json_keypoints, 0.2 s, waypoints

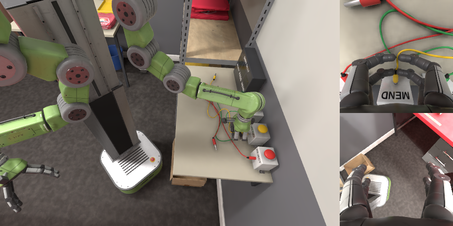R 193 -391 89, 59 14 -79, 15 -99 -7, 126, tips 18 -74 147, 18 74 147, -18 74 147, -18 -74 147. L 527 417 30, 8 8 -99, -70 71 0, 3, tips 18 10 129, 18 -9 129, -18 -11 129, -18 9 129. Base. Camera 602 -109 776, -42 39 -82, 65 76 2
{"right": {"points": [122.2, -407.5, 184.5, 182.4, -318.4, 94.1, 203.9, -462.6, 84.4], "thumb": [18.4, -73.8, 146.7], "index": [18.4, 73.6, 146.7], "middle": [-18.4, 73.6, 146.7], "ring": [-18.4, -73.6, 146.7]}, "left": {"points": [517.9, 407.0, 149.6, 519.1, 424.9, 30.3, 535.6, 408.1, 30.3], "thumb": [18.4, 10.4, 129.3], "index": [18.4, -9.1, 129.3], "middle": [-18.4, -10.8, 129.1], "ring": [-18.4, 8.7, 129.4]}, "base": [0.0, 0.0, 0.000]}

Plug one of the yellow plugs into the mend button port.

{"right": {"points": [121.7, -408.5, 184.1, 182.0, -319.3, 93.9, 203.5, -463.5, 84.0]}, "left": {"points": [524.8, 413.0, 150.1, 527.4, 429.8, 30.9, 541.4, 415.6, 30.9], "thumb": [18.4, 7.4, 127.3], "index": [18.4, -3.1, 126.3], "middle": [-18.4, -4.8, 126.1], "ring": [-18.4, 2.7, 126.4]}, "base": [-0.2, -0.2, 0.000]}
